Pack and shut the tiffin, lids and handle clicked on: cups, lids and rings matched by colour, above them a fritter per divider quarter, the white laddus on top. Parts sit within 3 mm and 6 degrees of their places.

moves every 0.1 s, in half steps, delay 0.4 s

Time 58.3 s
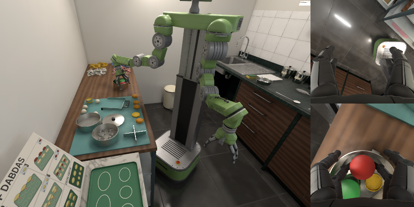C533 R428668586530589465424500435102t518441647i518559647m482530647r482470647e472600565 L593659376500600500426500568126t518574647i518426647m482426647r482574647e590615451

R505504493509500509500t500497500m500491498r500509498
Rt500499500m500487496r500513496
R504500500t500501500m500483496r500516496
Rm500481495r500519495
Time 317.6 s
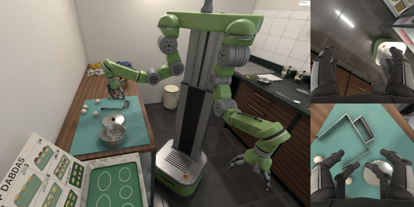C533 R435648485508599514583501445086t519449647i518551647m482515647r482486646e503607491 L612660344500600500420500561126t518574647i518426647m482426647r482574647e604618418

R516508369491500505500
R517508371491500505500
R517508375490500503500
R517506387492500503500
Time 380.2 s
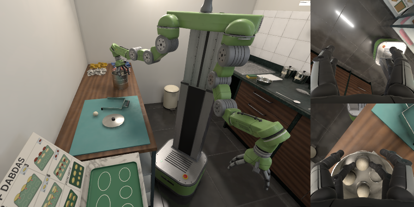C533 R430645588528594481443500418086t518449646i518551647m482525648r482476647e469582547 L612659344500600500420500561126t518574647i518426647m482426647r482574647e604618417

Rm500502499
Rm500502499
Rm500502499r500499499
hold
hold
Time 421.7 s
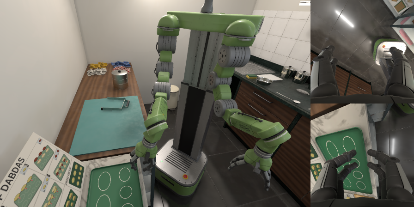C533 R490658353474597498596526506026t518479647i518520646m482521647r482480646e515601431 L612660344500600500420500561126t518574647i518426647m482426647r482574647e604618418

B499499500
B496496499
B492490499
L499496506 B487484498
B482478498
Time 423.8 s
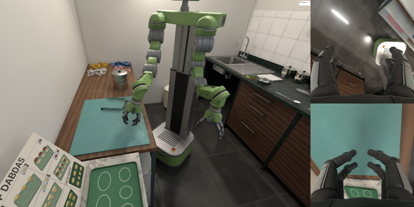C533 R465658439474597500597526501026t518479647i518520646m482521647r482480646e494601520 L588659424500600500423500564126t518574647i518426647m482426647r482574647e582618502

B462453495
B465457495
B469462496
B473466496
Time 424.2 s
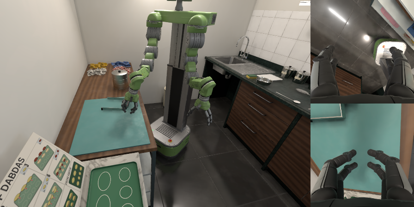C533 R458658470474597500597526500026t518479647i518520646m482521647r482480646e488601549 L580659453500600500424500566126t518574647i518426647m482426647r482574647e576618530

B477471497
B481477497
B485483498
B490488499
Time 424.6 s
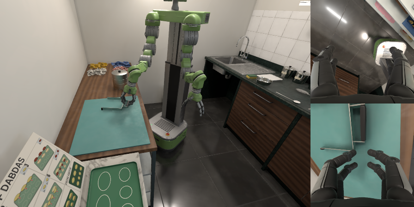C533 R453658494474597500597526498026t518479647i518520646m482521647r482480646e484601571 L574659475500600500425500567126t518574647i518426647m482426647r482574647e571618551

hold
hold
hold
hold
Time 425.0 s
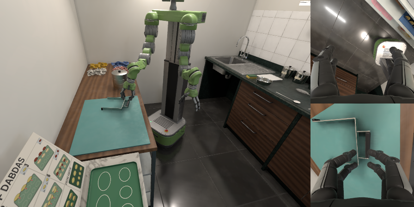C533 R450658506474597500597526498026t518479647i518520646m482521647r482480646e482601581 L572659486500600500426500567126t518574647i518426647m482426647r482574647e569618561

hold
hold
hold
hold
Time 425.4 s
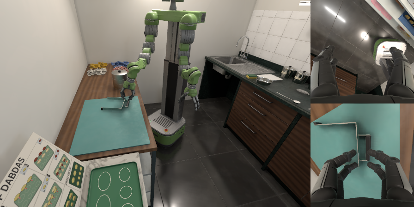C533 R450659506474597501597526498026t518479647i518520646m482521647r482480646e482601582 L572660486500600500426500567126t518574647i518426647m482426647r482574647e569618561

hold
hold
hold
hold
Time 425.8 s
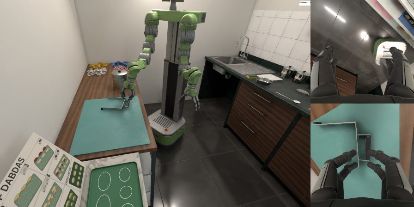C533 R450658507474597500597526498026t518479647i518520646m482521647r482480646e482601582 L572659487500600500426500567126t518574647i518426647m482426647r482574647e569618561

hold
hold
R500502504
R503518508
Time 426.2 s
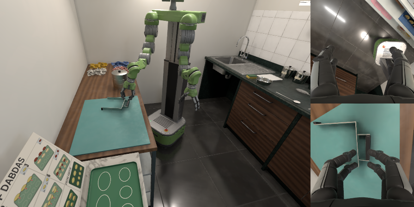C533 R450658506474597501597526498026t518479647i518520646m482521647r482480646e482601582 L572660487500600500426500567126t518574647i518426647m482426647r482574647e569618561

R505538511
R508550513
R505550509
R503540506
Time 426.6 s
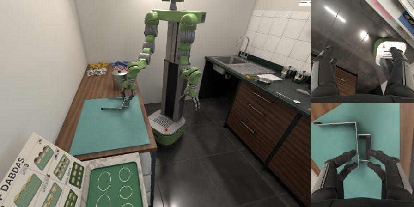C533 R450660507474597501597526498026t518479647i518520646m482521647r482480646e482602582 L572660487500600500426500567126t518574647i518426647m482426647r482574647e569618561

R500528504
R500518504
R500512504
R500506504
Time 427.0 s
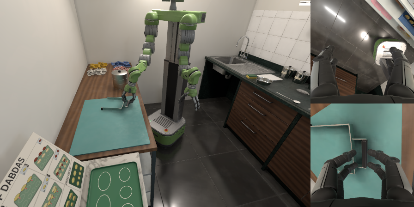C533 R451669508474597501597526498026t518479647i518520646m482521647r482480646e483605584 L572660487500600500426500567126t518574647i518426647m482426647r482574647e569618561

hold
hold
Rt500511500i500490500m500492500r500510500
Rm500489500
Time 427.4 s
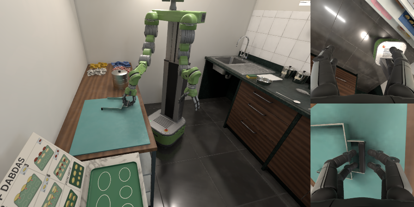C533 R451673508474597501597526498026t518479647i518520646m482521647r482480646e483606584 L572660487500600500426500567126t518574647i518426647m482426647r482574647e569618561

Rt500509500i500491500r500509500
Rt500508499i500491499m500492499r500508499
Rt500512497i500487497m500487497r500512498
Rt500515495i500486497m500486496r500513497
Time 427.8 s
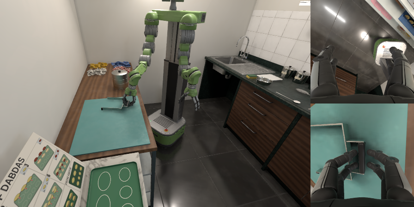C533 R451673508474597501597526498014t518486647i518515647m482516647r482485647e483606584 L572660487500600500426500567126t518574647i518426647m482426647r482574647e569618561

Rt500518493r500515496
Rt500520491r500518493
Rt500522488r500518492
hold
hold
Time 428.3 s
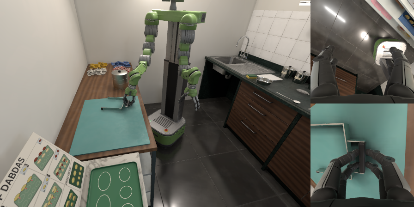C533 R451673508474597500597526498012t519487648i518515649m482515649r482486649e483606584 L572660487500600500426500567126t518574647i518426647m482426647r482574647e569618561

hold
hold
R500498504e500492498 L500490502e500492498
R500484504e500478498 L500476502e500478498
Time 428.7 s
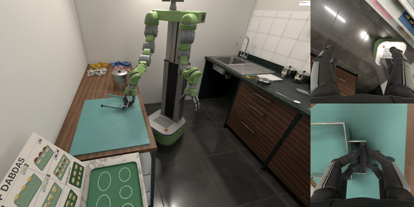C533 R451673508474597500597526498010t519492646i518518650m482517650r482490647e483605584 L572660487500600500426500567126t518574647i518426647m482426647r482574647e569618561

R500466502e500464498 L500460502e500464500
R500446502e500456500 L500450504e500454498
R500438504e500452500 L500442504e500448498
R500444504e500450498 L500446504e500450498
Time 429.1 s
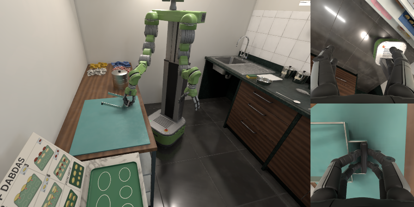C533 R451672509474597501597526498010t519493645i518519651m482518650r482491647e483604584 L572657487500600500426500567126t518574647i518426647m482426647r482574647e569616561

R500450502e500450496 L500450504e500454498
R500454502e500452496 L498454502e500456498
R498456502e500454498 L498456502e500456498
R498456504e500454498 L500458502e500458498
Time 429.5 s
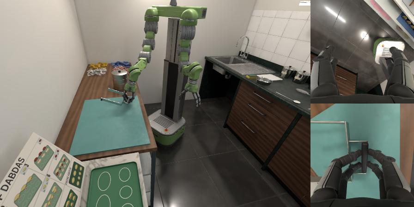C533 R451662508474597500597526498010t519493645i518520651m482518650r482491647e483594584 L572648487500600500426500567126t518574647i518426647m482426647r482574647e569606561

R500456504e500454498 L500458504e500458498
R500460504e500454498 L500460504e500460498
R500474504e500464496 L500474504e500472500
hold
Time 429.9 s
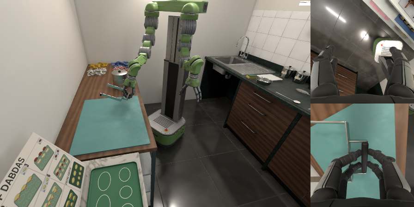C533 R451651508474597501597526498010t519493645i518520651m482518650r482491647e483585584 L572637487500600500426500567126t518574647i518426647m482426647r482574647e569597561

hold
R500498502
hold
hold
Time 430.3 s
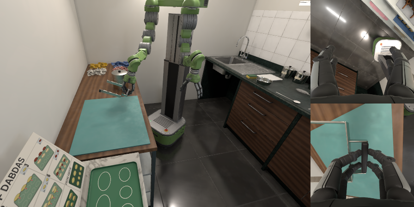C533 R451646509474597501597526498010t519493645i518520651m482518650r482491647e483578584 L572632487500600500426500567126t518574647i518426647m482426647r482574647e569591561

R501474506500496500500
R501454508500486498500
R501448512499466490500
R502460518502446484500
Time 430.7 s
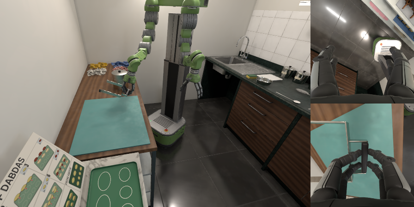C533 R451646508474597501597526498010t519493645i518520651m482518650r482491647e483578584 L572632487500600500426500567126t518574647i518426647m482426647r482574647e569591561

R500466520504436483500
R501472522506434483500
R503476522508432483500
R507480523510432483500
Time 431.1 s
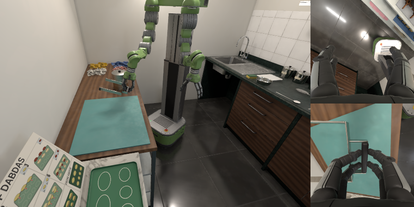C533 R452637510481598496596519520010t519493645i518520651m482518650r482491647e482580588 L572632487500600500426500567126t518574647i518426647m482426647r482574647e569591561

R507480523512434484500
R509484523516434486500
R507486523517434488500
R509488525519434490500
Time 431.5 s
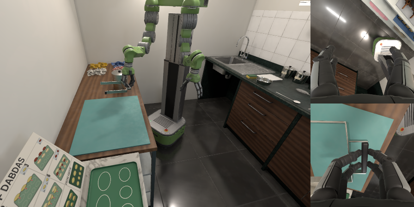C533 R453633514494600495580508559010t519493645i518520651m482518650r482491647e478578591 L572632487500600500426500567126t518574647i518426647m482426647r482574647e569591561

R511490525521434491500
R513488525521434493500
R513490525522434495500
R515490526524434499500
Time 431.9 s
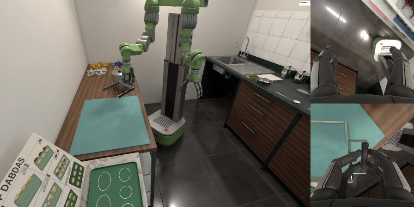C533 R455630519505600508538490592010t519493645i518520651m482518650r482491647e476572588 L572632487500600500426500567126t518574647i518426647m482426647r482574647e569591561

R518490528524436501500
R520492530525436505500e528478484
R518492532525436509500e536498496
R520494534526436511500e541510505
